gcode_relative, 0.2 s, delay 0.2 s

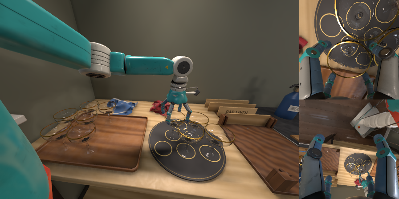R 318 -162 439, 0 0 -100, 0 100 0, 126, tips 0 -73 123, 72 0 123, 0 72 123, -72 0 123. L 502 231 124, 0 0 -100, 9 -100 0, 99, tips 0 56 124, 57 0 123, 0 -56 124, -56 0 124. Head 42 25. Camera 145 62 381, 67 61 -42, 67 -74 0

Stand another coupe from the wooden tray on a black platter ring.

T2 G91 G1 X-20.9 Y14.1 Z22.8 A0.0 B0.0 C0.0 S98.8
